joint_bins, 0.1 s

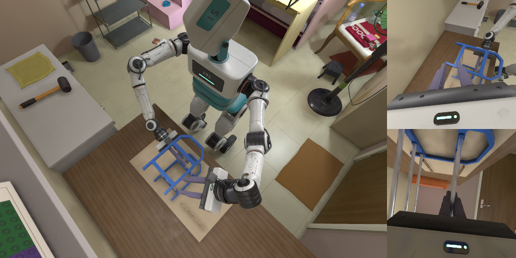R joints 98 12 -123 81 -147 -23 -119, 509 180 157, 6 94 -34, -100 7 0, 8. L joints 101 31 -31 35 -100 109 128, 626 291 426, 31 -63 -71, -90 -45 0, 34. Torso joints 276. Base. Camera 697 390 1162, -32 -28 -91, -67 75 1

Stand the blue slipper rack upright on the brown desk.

129 132 131 130 130 128 129 1 128 128 128 128 128 128 128 68 128 128 128 128
